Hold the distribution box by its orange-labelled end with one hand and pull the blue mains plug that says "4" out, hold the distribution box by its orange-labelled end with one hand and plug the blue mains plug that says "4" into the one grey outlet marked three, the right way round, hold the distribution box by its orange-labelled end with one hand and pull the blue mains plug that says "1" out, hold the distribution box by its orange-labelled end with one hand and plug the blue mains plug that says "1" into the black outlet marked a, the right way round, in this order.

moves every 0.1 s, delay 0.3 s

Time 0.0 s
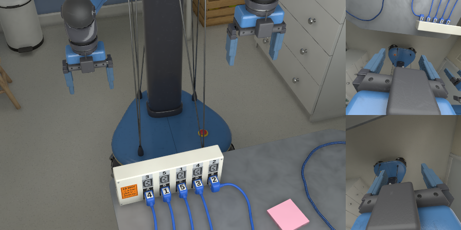C545 R444689464500600500402500479094e445642543 L544650446500600500402500479094e548616522

hold
B501501498
B503503493
B506507487
B510510480
B513513473
B516516467
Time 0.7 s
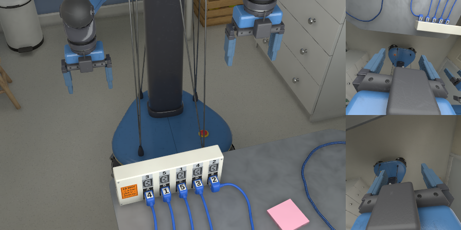C545 R442689464500600500402500481094e446642543 L542650444500600500402500481094e548616520

B519519461
B522522456
B525524451
B527525446
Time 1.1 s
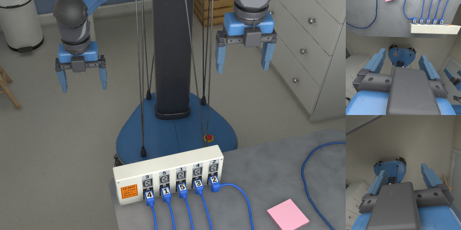C545 R438689464500600500400500491094e449642542 L535650434500600500400500491094e548616510

B529527441
B531529438
B533531434
B534532432
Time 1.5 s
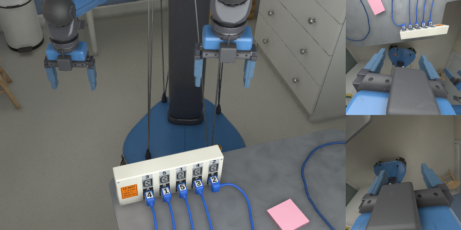C545 R428689466500600500401500510094e453642541 L519650418500600500400500510094e546616492

B535533430
R500500500 L500500500 B535533429
B536533428
B536534428
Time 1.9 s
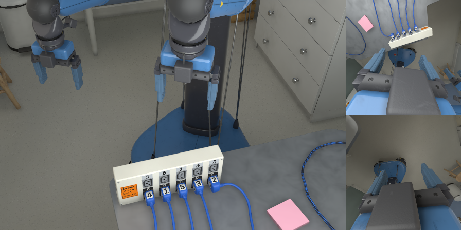C545 R420689470500600500404500528094e459642538 L500650406500600500404500528094e539616471

B536534429
B535533430
B534532431
B533530434
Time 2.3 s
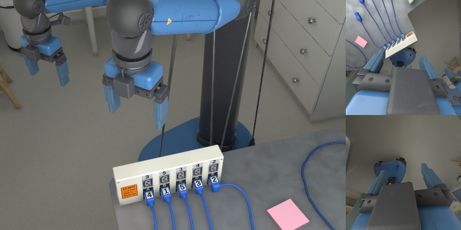C545 R411689476500600500413500549094e464642534 L475650396500600500413500549094e528616451

B532529437
B529528441
B526526445
B525524450
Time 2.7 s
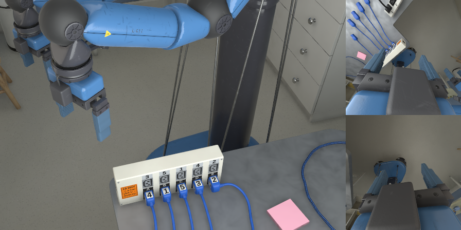C545 R404689483500600500425500566094e468642529 L450650392500600500425500566094e513616435

B523522455
B519519460
B516516466
B513514472
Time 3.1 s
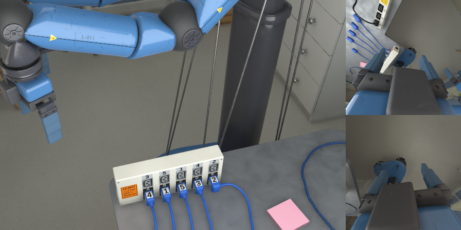C545 R399689490500600500436500577094e470642525 L430650393500600500436500577094e499616425

B510511479
B507507485
B504504492
hold
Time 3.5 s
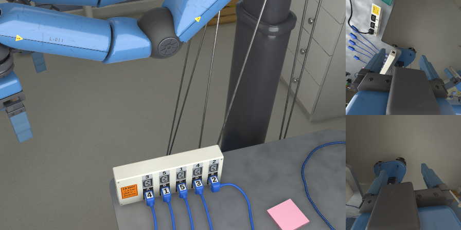C545 R397689494500600500443500582094e471642523 L419651394500600500443500582094e492616420

hold
hold
hold
hold
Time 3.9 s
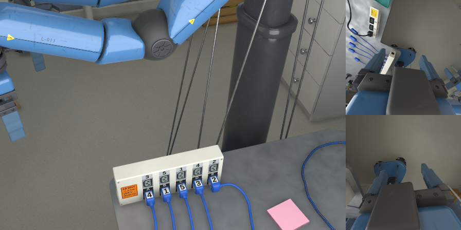C545 R397689495500600500444500583094e471642522 L418650395500600500444500583094e490616420

hold
R505500494500501500474 L504504499501504502460
R511501487500501499500 L510510500501508504460
R518501480501502498500 L516515500502511505460
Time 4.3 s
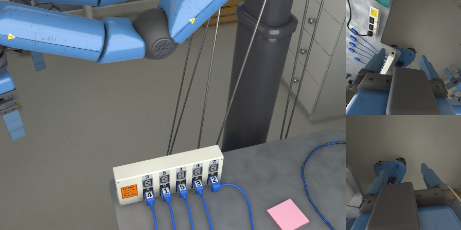C545 R397689495500600500444500583094e471642522 L418650395500600500444500583094e490616420

R522501476501503498500 L519519499503514507500
R523501473501502498500 L521521499503516508460
R523502472501502498500 L521521499503516508460
R523502472501503497500 L520521499503516508500
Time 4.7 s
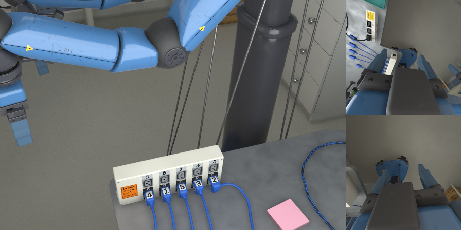C545 R404690487502600501447500585068e474643521 L424657395492600504459493591071e499624420

R523502473501503497500 L520521500503516508500
R523501473500503498500 L520521500503516508500
R523501473500503498500 L521521500503516507500
R523502473501503497500 L521520500503516507500
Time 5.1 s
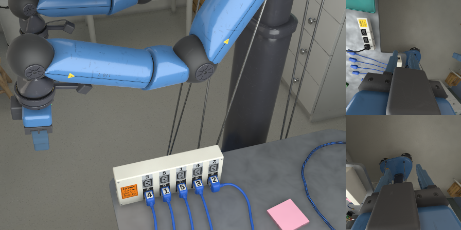C545 R415690474506600503451500587068e476643518 L433666394481598512485486598031e513633421

R523502473501503497500 L521520500503516508500
R523502473500503498500 L521521500503516508500
R523501472500502498500 L521521500502517508500
R522501473501502497500 L521521500502517508500
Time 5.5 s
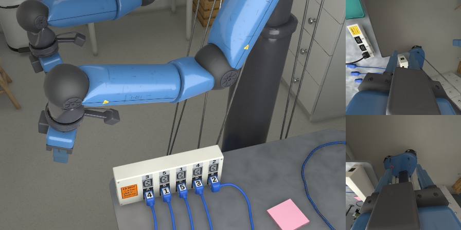C545 R425691462509599504455500589068e477642514 L442675394474594522512481597031e524638423

R522502473501503497500 L522521500503516508500
R523502473501503498500 L522520500503516507500
R523501472500503498500 L522520500503516507500
R523501473500503497500 L522520500503516508500
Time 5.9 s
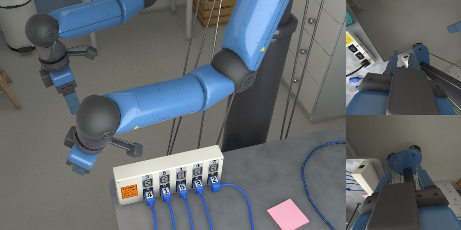C545 R436692448513599505459500591068e477641509 L453686394469589534541480589031e532641424

R523501473501503497500 L522520500503516508500
R523502473501503498500 L522520500502516508500
R523502472500503498500 L522520500502516508500
R523501472500503497500 L523520500503516507500
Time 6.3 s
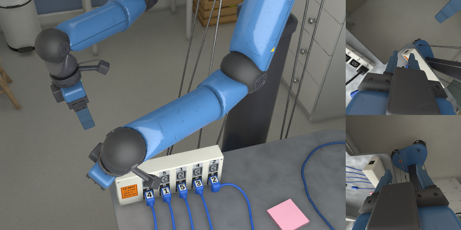C545 R445693437517598506463500593068e477639502 L462694394469584545562482577031e537642424

R523501473501502497500 L523520500503516507500
R523502473501502498500 L523520500503517508500
R522501473500503498500 L523520500502517508500
R522501473500503498500 L523520500502516507500
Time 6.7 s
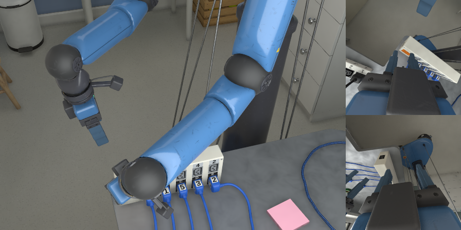C545 R456694425520598507467500594068e477636494 L472703394471578556580488558031e538642422

R522501474501503498500 L523520500502515507500
R518501479501502498500 L518515499502513506500
R513500485500502498500 L513511500501509504500
R507500492 L506505500500505502500
